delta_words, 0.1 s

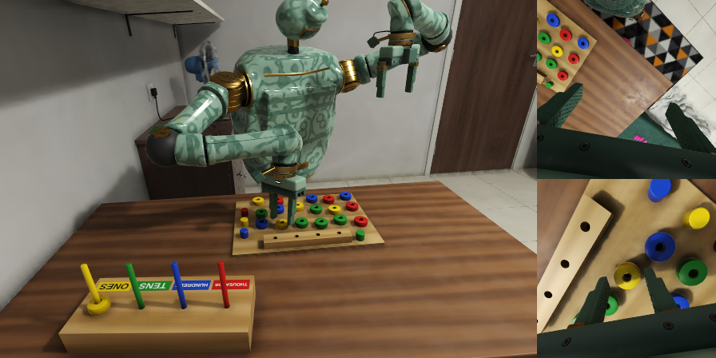R 14 437 699, -7 99 -11, -78 1 63, 46. L 362 151 904, 1 100 0, 87 0 49, 110. Camera 477, -2 42 91, 100 5 0

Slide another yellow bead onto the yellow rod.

R right 1 down 11 away 1 L right 0 tipaway 0
